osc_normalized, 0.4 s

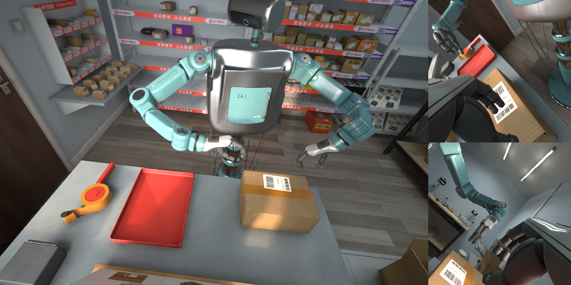R 416 -109 266, 14 69 -71, 14 69 70, 30, tips 15 24 125, 21 69 125, 4 69 125. L 442 198 227, 3 12 -99, 17 98 12, 50, tips 15 -15 125, 22 -81 126, 4 -79 125. Base. Camera 942 -283 797, -75 12 -66, 10 99 6

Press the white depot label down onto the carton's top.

[0.000, 0.000, 0.000, 0.000, 0.000, 0.000, 0.37, 0.000, 0.000, 0.000, 0.000, 0.000, 0.000, 0.000, 0.000, 0.000, 0.014, 0.291, 0.351, 0.000, 0.000, 0.000, -0.05, 0.000, 0.000, 0.000, 0.000, 0.000, 0.000, 0.000, 0.000, 0.000, 0.000, 0.000, 0.000]
